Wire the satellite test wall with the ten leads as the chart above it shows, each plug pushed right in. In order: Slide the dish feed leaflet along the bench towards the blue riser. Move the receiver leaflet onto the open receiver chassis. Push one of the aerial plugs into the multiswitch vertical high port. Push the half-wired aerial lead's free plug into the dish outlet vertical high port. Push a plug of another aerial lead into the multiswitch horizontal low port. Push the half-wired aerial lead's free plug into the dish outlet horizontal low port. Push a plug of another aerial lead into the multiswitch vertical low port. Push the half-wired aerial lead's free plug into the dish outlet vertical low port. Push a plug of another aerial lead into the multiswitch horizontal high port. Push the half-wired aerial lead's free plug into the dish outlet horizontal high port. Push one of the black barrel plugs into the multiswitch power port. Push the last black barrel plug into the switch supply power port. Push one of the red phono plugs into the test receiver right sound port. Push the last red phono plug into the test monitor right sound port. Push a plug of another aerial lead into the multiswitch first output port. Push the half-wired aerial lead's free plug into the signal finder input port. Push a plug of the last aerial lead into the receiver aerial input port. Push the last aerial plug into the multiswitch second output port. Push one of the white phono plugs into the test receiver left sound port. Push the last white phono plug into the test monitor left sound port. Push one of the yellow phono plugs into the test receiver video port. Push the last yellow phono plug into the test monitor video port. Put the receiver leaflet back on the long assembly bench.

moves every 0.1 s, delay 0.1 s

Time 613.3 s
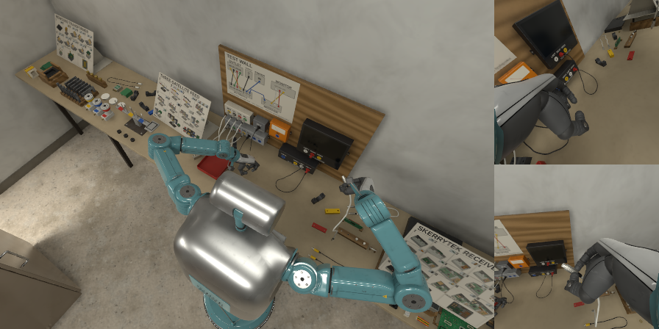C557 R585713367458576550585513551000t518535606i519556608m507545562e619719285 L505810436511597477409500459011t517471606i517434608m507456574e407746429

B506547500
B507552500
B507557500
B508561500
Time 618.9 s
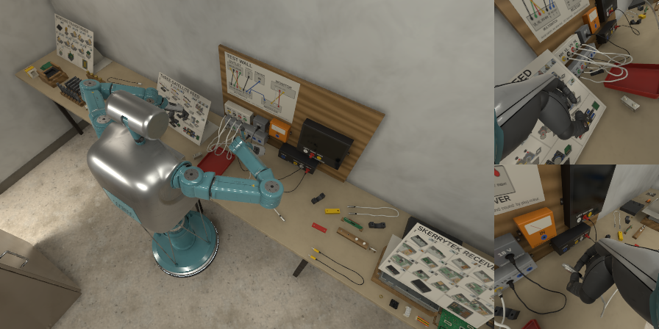C557 R511802464489582556596523484000t518536606i519555608m507546563e526748382 L408810519511597477409500459011t517471606i517434608m507456574e310747513

R497555525495507502500
R503557522492507504500e491524538
R509550523492510505500e488520538
R513540526494513505500e486517536
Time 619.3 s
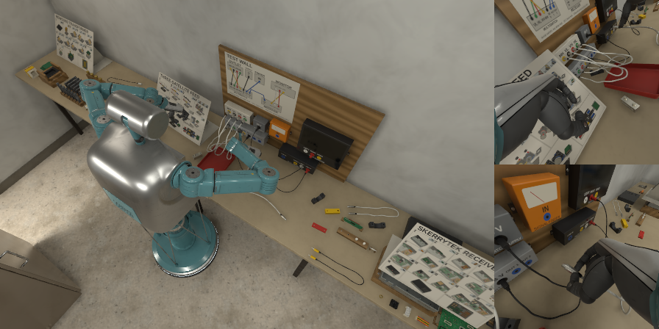C557 R510822474493586551594523474000t518536606i519555608m507546563e523757395 L408810519511597477409500459011t517471606i517434608m507456574e310747513

R514527529497515503500e484515536
R513517530499516501500e483512535
R504511527500513500500
R493510523500508500500
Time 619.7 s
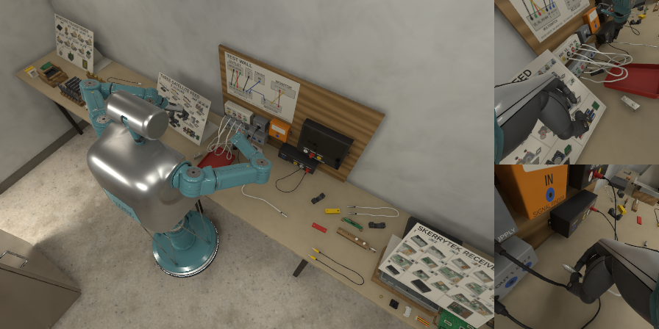C557 R516836488500588547583526451000t518536606i519555608m507546563e514765415 L408810519511597477409500459011t517471606i517434608m507456574e310747513

R485510519500504500500e482516520
R481510517t502516491i503484490e482521514
R480511515t501512494i502488493m500500499e481522511
R481510514t501509496i502490495e482519510
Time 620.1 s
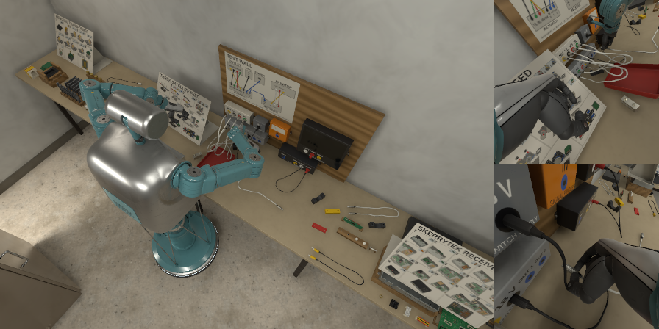C557 R511840495502588547581526447000t518536606i519555608m507546563e508770421 L408810519511597477409500459011t517471606i517434608m507456574e310747513

R485508510t501510495e485513508
R490506507i500490494e490509505
Rm500500501e495504502
R499501500
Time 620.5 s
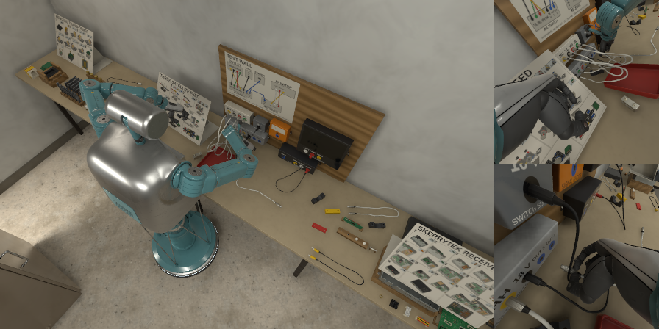C557 R504844500502588547581526447000t517535607i522555609m507545562e501777424 L408810519511597477409500459011t517471606i517434608m507456574e310747513

hold
hold
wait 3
R501499500
hold
